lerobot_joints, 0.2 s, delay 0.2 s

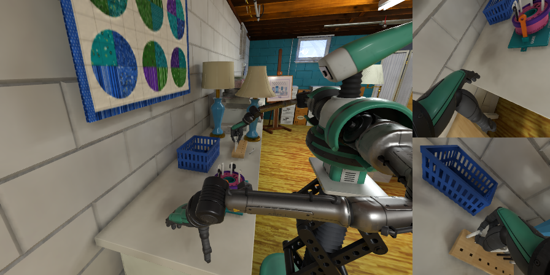R joints 91 88 -102 118 60 -49 42, 453 -359 114, 0 0 -100, 100 0 0, 0, tips 15 35 124, 16 57 125, 6 44 67, -10 40 59, -21 40 53. L joints 30 90 -36 92 116 -54 -48, 445 455 136, 0 1 -100, -77 63 1, 96, tips 15 17 120, 21 -111 122, 4 -112 123, -12 -112 118, -28 -109 99. Torso joints 356. Base. Camera 303 800 548, 28 -90 -34, -96 -29 -1
{"right_j1.pos": 91.4, "right_j2.pos": 88.4, "right_j3.pos": -101.8, "right_j4.pos": 118.4, "right_j5.pos": 60.1, "right_j6.pos": -49.0, "right_j7.pos": 41.7, "right_grip.pos": 0, "right_thumb_x.pos": 15.1, "right_thumb_y.pos": 35.3, "right_thumb_z.pos": 123.6, "right_index_x.pos": 16.5, "right_index_y.pos": 57.3, "right_index_z.pos": 124.9, "right_middle_x.pos": 6.4, "right_middle_y.pos": 43.9, "right_middle_z.pos": 66.7, "right_ring_x.pos": -9.9, "right_ring_y.pos": 40.1, "right_ring_z.pos": 59.0, "right_little_x.pos": -21.3, "right_little_y.pos": 39.9, "right_little_z.pos": 53.4, "left_j1.pos": 30.4, "left_j2.pos": 90.3, "left_j3.pos": -36.4, "left_j4.pos": 92.2, "left_j5.pos": 116.0, "left_j6.pos": -54.3, "left_j7.pos": -47.7, "left_grip.pos": 100, "left_thumb_x.pos": 14.6, "left_thumb_y.pos": 17.1, "left_thumb_z.pos": 120.4, "left_index_x.pos": 20.8, "left_index_y.pos": -110.9, "left_index_z.pos": 121.9, "left_middle_x.pos": 3.6, "left_middle_y.pos": -111.5, "left_middle_z.pos": 123.0, "left_ring_x.pos": -12.5, "left_ring_y.pos": -112.0, "left_ring_z.pos": 118.5, "left_little_x.pos": -28.4, "left_little_y.pos": -109.0, "left_little_z.pos": 98.7, "t1.pos": 355.7, "forward.pos": 0.0, "left.pos": 0.0, "turn_left.pos": 0.0}

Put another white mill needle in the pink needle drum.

{"right_j1.pos": 96.7, "right_j2.pos": 89.7, "right_j3.pos": -93.6, "right_j4.pos": 119.8, "right_j5.pos": 70.1, "right_j6.pos": -59.7, "right_j7.pos": 35.7, "right_grip.pos": 0, "right_thumb_x.pos": 17.1, "right_thumb_y.pos": 46.3, "right_thumb_z.pos": 120.6, "right_index_x.pos": 17.9, "right_index_y.pos": 48.2, "right_index_z.pos": 122.0, "right_middle_x.pos": 6.4, "right_middle_y.pos": 43.9, "right_middle_z.pos": 63.7, "right_ring_x.pos": -9.6, "right_ring_y.pos": 41.0, "right_ring_z.pos": 57.5, "right_little_x.pos": -21.3, "right_little_y.pos": 40.9, "right_little_z.pos": 51.4, "left_j1.pos": 30.4, "left_j2.pos": 90.3, "left_j3.pos": -36.4, "left_j4.pos": 92.2, "left_j5.pos": 116.0, "left_j6.pos": -54.3, "left_j7.pos": -47.7, "left_grip.pos": 100, "left_thumb_x.pos": 14.7, "left_thumb_y.pos": 17.4, "left_thumb_z.pos": 120.4, "left_index_x.pos": 20.7, "left_index_y.pos": -110.9, "left_index_z.pos": 121.9, "left_middle_x.pos": 4.1, "left_middle_y.pos": -111.4, "left_middle_z.pos": 122.8, "left_ring_x.pos": -12.5, "left_ring_y.pos": -111.8, "left_ring_z.pos": 118.5, "left_little_x.pos": -28.3, "left_little_y.pos": -108.9, "left_little_z.pos": 98.8, "t1.pos": 355.7, "forward.pos": -0.1, "left.pos": 0.0, "turn_left.pos": 0.0}
